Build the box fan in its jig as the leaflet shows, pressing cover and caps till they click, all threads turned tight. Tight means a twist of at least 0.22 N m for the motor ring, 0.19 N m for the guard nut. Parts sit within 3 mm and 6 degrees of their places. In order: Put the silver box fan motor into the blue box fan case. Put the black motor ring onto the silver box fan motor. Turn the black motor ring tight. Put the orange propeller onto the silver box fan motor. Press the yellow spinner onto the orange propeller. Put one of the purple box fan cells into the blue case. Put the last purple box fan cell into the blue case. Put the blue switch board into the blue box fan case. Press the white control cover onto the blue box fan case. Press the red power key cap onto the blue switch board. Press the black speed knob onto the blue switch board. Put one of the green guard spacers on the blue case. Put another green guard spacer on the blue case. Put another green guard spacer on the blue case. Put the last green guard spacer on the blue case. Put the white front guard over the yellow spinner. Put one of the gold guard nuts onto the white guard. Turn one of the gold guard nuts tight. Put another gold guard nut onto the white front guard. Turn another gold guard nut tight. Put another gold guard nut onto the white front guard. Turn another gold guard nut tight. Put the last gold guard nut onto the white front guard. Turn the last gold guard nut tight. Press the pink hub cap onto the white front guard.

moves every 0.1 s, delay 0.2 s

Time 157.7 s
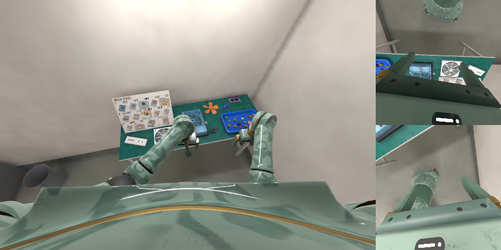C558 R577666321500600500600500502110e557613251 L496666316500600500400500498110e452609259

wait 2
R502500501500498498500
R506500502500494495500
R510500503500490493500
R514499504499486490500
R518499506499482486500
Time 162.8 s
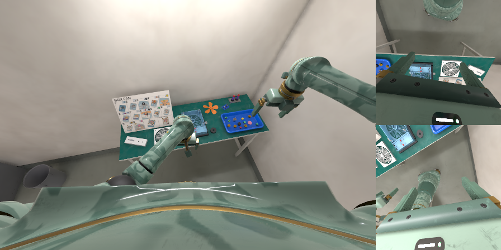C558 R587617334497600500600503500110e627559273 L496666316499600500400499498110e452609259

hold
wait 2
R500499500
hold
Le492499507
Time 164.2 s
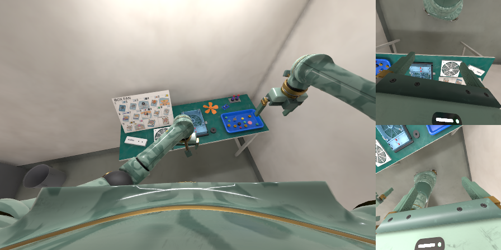C558 R589616334500600500600500502110e627558273 L496666316500600500400500498110e448608262

B510493504
B513491506
B516489508
B519487509
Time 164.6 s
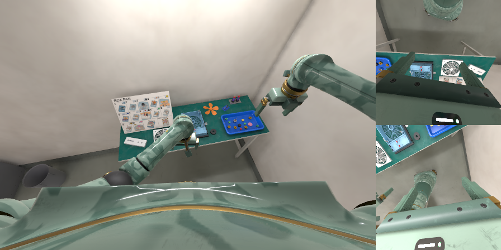C558 R589616334500600500600500502110e627558273 L496666316500600500400500498110e448608262

B522485510
B523484511
B525482512
B527481512
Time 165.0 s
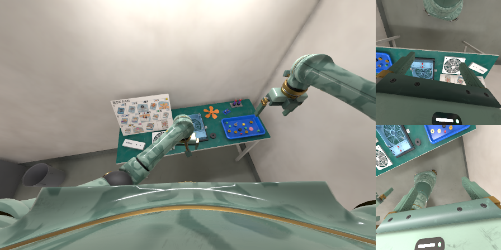C558 R589616334500600500600500502110e627558273 L496666316500600500400500498110e448608262

B529480513
B530480514
B530480514
B530479514
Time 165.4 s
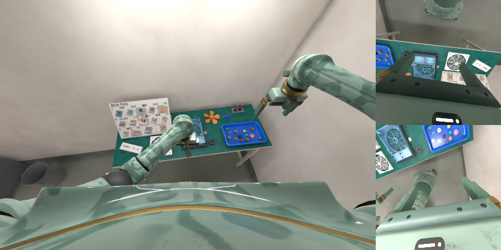C558 R589616334500600500600500502110e627558273 L496666316499600500400499498110e448608262

B531479514
R500500499 B530479514
B529479514
B528480513
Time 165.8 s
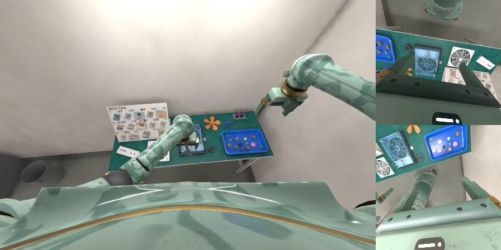C558 R589616334500600500600500502110e627558273 L496666316500600500400500498110e448608262

B527482512
B526483512
B524484511
B521485510
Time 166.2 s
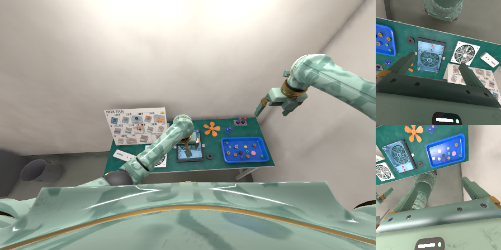C558 R589616334500600500600500502110e627558273 L496666316499600500400499498110e448608262

B519487509
B516489508
B513491506
B510493504
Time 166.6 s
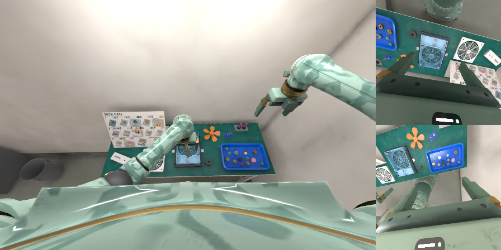C558 R589616334500600500600500502110e626558272 L496666316499600500400499498110e448608262

B507495503
B504497502
hold
hold
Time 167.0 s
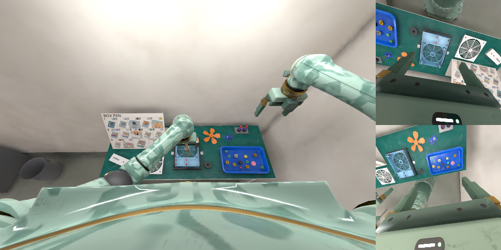C558 R589616334500600500600500502110e627558272 L496666316499600500400499498110e448608262

hold
hold
hold
hold
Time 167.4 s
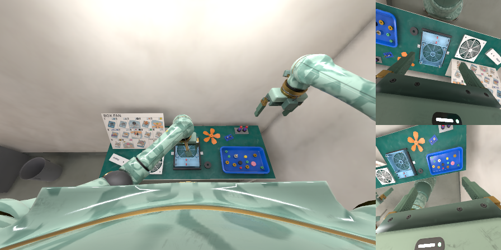C558 R589616334500600500600500502110e627558273 L496666316500600500400500498110e448608262

L499500500
L494500501
L484500504e488500503
L473500508499500500500e479499506
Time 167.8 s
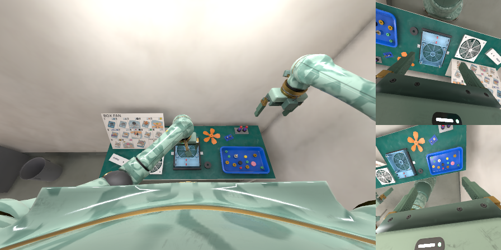C558 R589616334500600500600500502110e627558273 L495666317499600500400499498110e447608262

L461500512e470497509
L451497514499501501500e462495510
L442493516499501501500e455491510
L433488517e449486509
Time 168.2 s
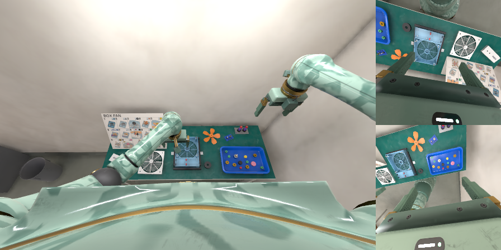C558 R589616334500600500600500502110e627558273 L479666321499600499400499498110e435607265

L429481516499500500500e445481508
L424474515e442475507
L424468512e442470503
L424460509e443464500
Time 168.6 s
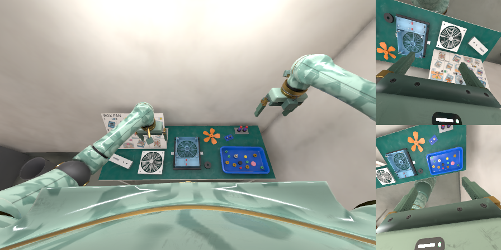C558 R589616334500600500600500502110e627558273 L448658328498600498400498499110e411599268

L428455504e446460496
L434452500500501500500e451458492
L441451496e456456488
L448451492500500500500e462457486
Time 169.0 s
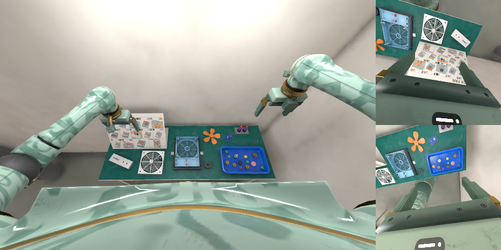C558 R589616334500600500600500502110e627558273 L417639331499600499400499499110e387582266

L456454490500500499500e469460484
L465459489e475464483
L473465489500500500500
L480473490500500500500
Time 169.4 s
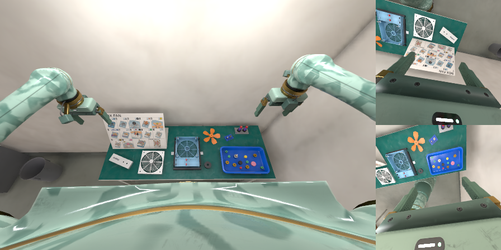C558 R589616334500600500600500502110e627558273 L398619327500600500400500500110e373565259

L486480492
L493489495500500500500
L498496498
hold
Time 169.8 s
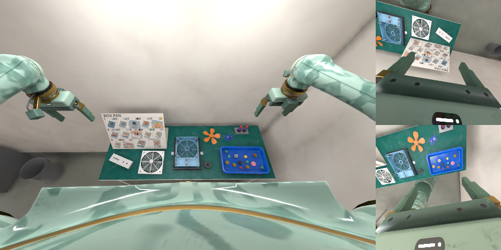C558 R589616334500600500600500502110e627558273 L391610323500600500400500500110e369557255

hold
R500501500 L500501500
R500504499e500504500 L500505500e499501500
R500510499e501509500 L500510500e498505500
R500515500e501514501 L500515499e498511500
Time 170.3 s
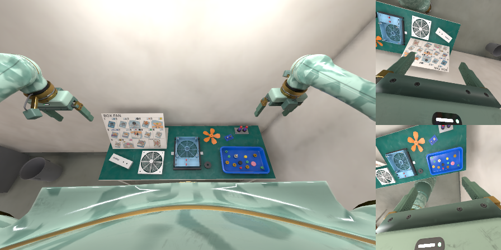C558 R589616334500600500600500502110e627558273 L391610323500600500400500500110e368557255

R500519500e501518501 L500519500e499516500
R500524500e500521500 L500523500e499520500
R500528500e500523500 L500527500e500521500
R500526499e500522500 L500526499e500521500
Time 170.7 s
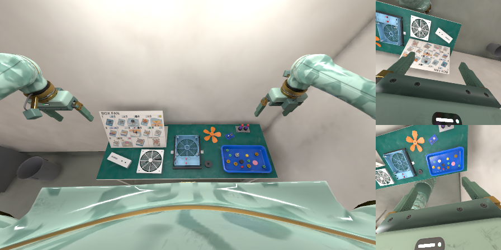C558 R589617334500600500600500502110e627557273 L391610323500600500400500500110e368555255

R500522499e500521500 L500522499e500520500
R500518500e500519500 L500519499e499518500
R500519500e500519500 L500519500e499518500
R501519500e501519500 L500519500e499518500
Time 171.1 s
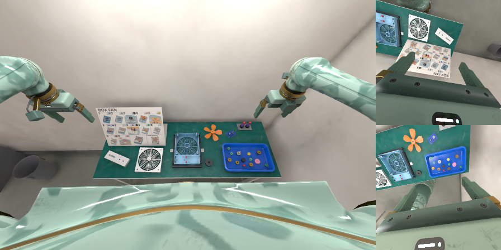C558 R589618334500600500600500502110e627558273 L391612323500600500400500500110e368555255

R501520500e501520500 L500520500e499520500
R500522499e500522500 L500522500e500522500
R500520499e500520500 L500520499e500519500
R500517500e500517501 L500517499e499516500
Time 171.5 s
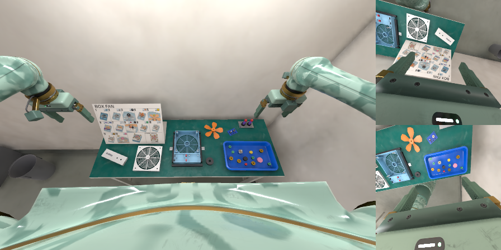C558 R589618333500600500600500502110e627557272 L391612323500600500400500500110e368554254

R500518500e501518501 L500518500e499517501
R500521500e501520501 L501521500e500520501
R500521499e501521501 L500521500e500521500
R500520499e501521500 L500520500e499520500
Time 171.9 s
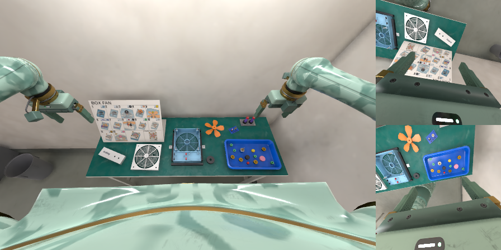C558 R589618333500600500600500502110e628557272 L391612322500600500400500500110e367554254

R500521500e501521501 L500521499e499520500
R500523500e501522501 L500522499e499521500
R500521500e501521501 L500521500e499520500
R500517500e501519500 L500517500e499518501
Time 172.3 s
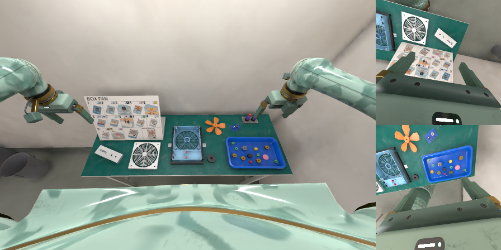C558 R589618332500600500600500502110e628556272 L391611321500600500400500500110e367553253

R500512499e502515500 L500512500e499515500
R500506499e501509500 L500507499e499509500
Re500503501
hold
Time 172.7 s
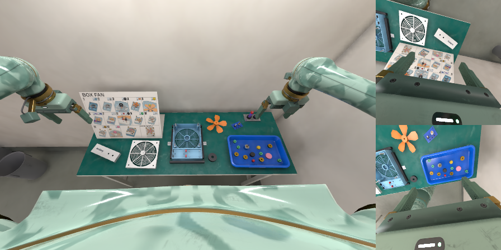C558 R589616331500600500600500502110e629555271 L391610320500600500400500500110e367552252

hold
R500502500 L500501500
R500505500e500504500 L500504500e500503500
R500510499e501509500 L500509500e500508500
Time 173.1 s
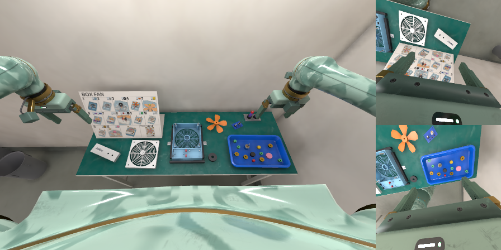C558 R589616331500600500600500502110e629555271 L391610320500600500400500500110e367552252

R500515499e501514501 L500515500e499514501
R500519500e501519501 L500520500e499518501
R500523500e501522501 L500524500e499520501
R500527500e500523501 L500527500e499522501
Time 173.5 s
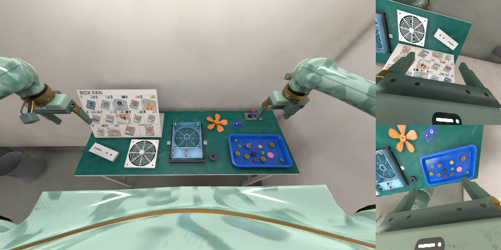C558 R589616330500600500600500502110e629555270 L391610319500600500400500500110e366551252

R500525500e500522501 L500524499e499521500
R500521500e501520501 L500521499e499519500
R500519499e501519501 L500519500e499518501
R500519499e501519501 L500519500e499518501
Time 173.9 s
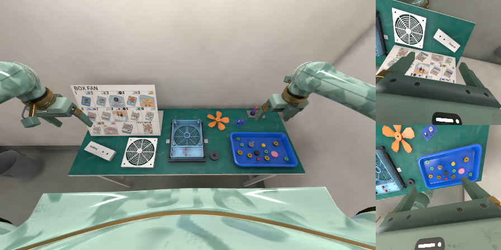C558 R589618328500600500600500502110e629556269 L391612317500600500400500500110e366551250

R501518500e501518502 L500518500e499517501
R500519500e501519502 L500520499e499518501
R500520500e501520502 L500520499e499518501
R500519500e501519502 L500518500e499518501
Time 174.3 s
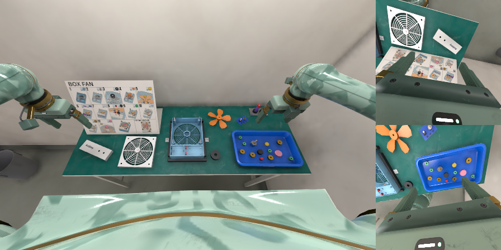C558 R589618326500600500600500502110e630556267 L391612315500600500400500500110e366550248

R500519499e501519502 L500519500e499517502
R500519499e502519502 L500519499e499517502
R500521499499500500500e502521502 L500521500e499519502
R500521500e501521502 L500521500e499519502
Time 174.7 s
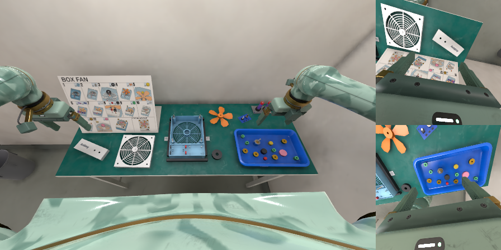C558 R589618324500600500600500502110e631555265 L391612313500600500400500500110e365549246

R500520500e502519502 L500520500e499517501
R500519500e502518501 L500519499e499517501
R500518500e502518501 L500518499e499516501
R500518500e502518501 L500518499e499515502
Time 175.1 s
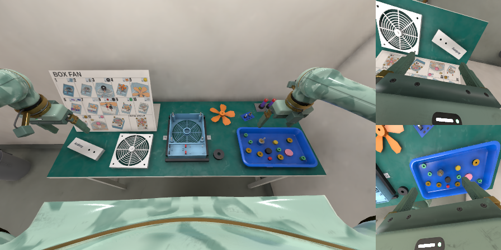C558 R589618321500600499600500502110e631555263 L391612310500600500400500500110e365548243

R500517500e503517501 L500517500e498514502
R500516499e503518501 L500516500e498515501
R500513499501500500500e503517500 L500513500e498515500
R500508500e502511500 L500508499e499509500
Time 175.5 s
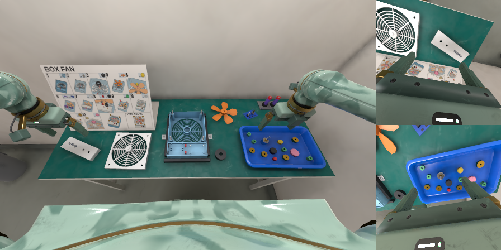C558 R589617317500600499600500502110e632554260 L391611307500600500400500500110e364546241

R500503500e501505500 L500503499e499503500
hold
hold
hold
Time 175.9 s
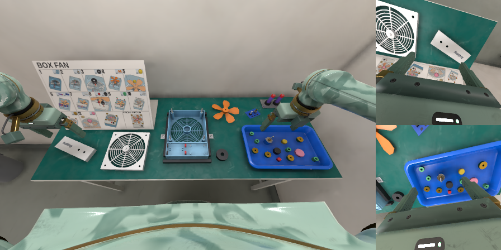C558 R589615316500600501600500502110e633553259 L391609305500600500400500500110e364544239

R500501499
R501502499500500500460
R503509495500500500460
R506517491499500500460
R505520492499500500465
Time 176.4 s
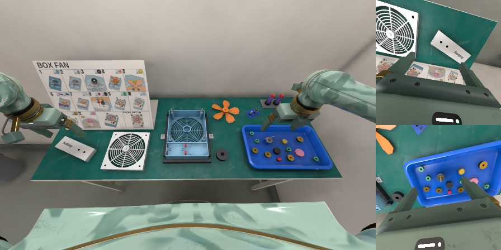C558 R590617315500600500600500502077e633553258 L391609305500600500400500500110e364544239

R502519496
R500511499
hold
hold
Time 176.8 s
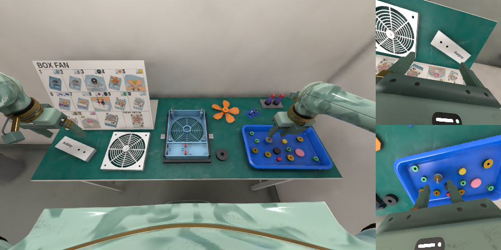C558 R591624313500600499600500502042e633555257 L391609305500600500400500500110e364544239

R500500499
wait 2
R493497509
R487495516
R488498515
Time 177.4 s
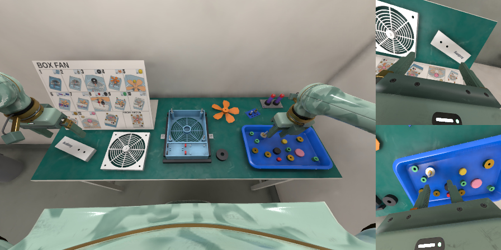C558 R591624313500600499600500502042e633556258 L391609305500600500400500500110e364544239

R493503509
R497503504
hold
R499500500501500500500
